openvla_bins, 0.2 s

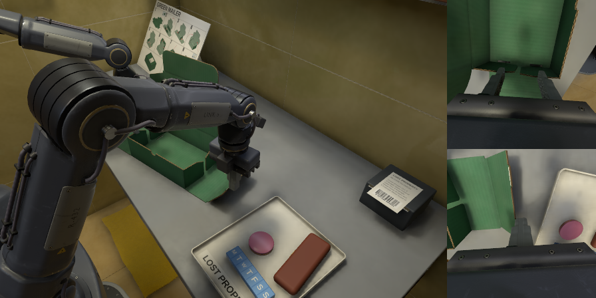R 26 87 746, 2 76 64, 79 38 -48, 0. L -246 -78 934, 16 79 59, -60 55 -58, 59. Base. Camera 623, -1 -76 -65

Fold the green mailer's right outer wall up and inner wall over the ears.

140 132 120 128 128 128 8 128 128 128 128 128 128 133 128 128 128
